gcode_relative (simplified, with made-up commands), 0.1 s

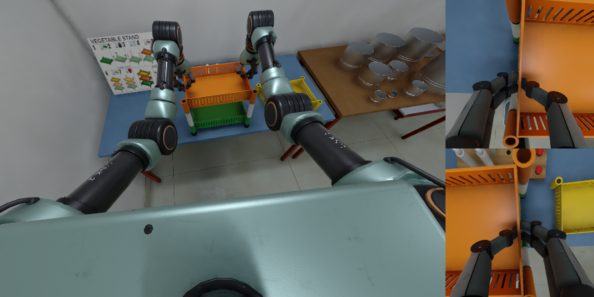R 731 -182 245, 22 3 -97, 8 -100 -1, 0, tips 0 -8 144, 12 6 145, -12 6 147. L 689 101 245, 20 -1 -98, 7 -100 2, 0, tips 0 7 144, 12 -8 146, -12 -8 146. Base. Camera 119 -7 724, 45 -5 -89, -11 -99 0

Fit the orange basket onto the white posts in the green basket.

T1 G91 G1 X0.0 Y-0.1 Z-2.1 A0.0 B0.0 C0.0 S0.1
T2 G91 G1 X0.0 Y0.3 Z-2.6
